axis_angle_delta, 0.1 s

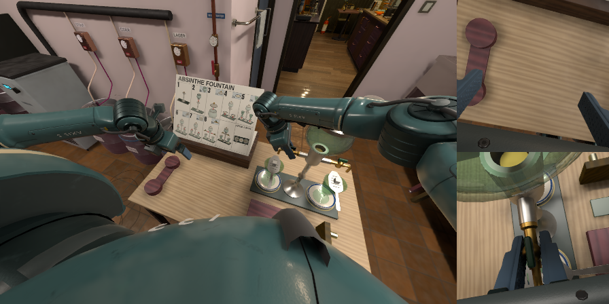R 515 -58 231, 2 -59 -80, -100 -4 0, 17. L 367 333 241, 34 0 -94, 0 -100 1, 110. Base. Head 20 49. Camera 104 32 642, 62 23 -75, 35 -94 0

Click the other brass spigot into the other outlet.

right position: 0.0 -1.1 0.0; rotation: -0.80 0.01 -0.60 2.0; gripper: 0.7
left position: -0.1 -0.3 0.2; rotation: 0.97 -0.23 0.01 0.3
base: 0.0 0.0 0.0
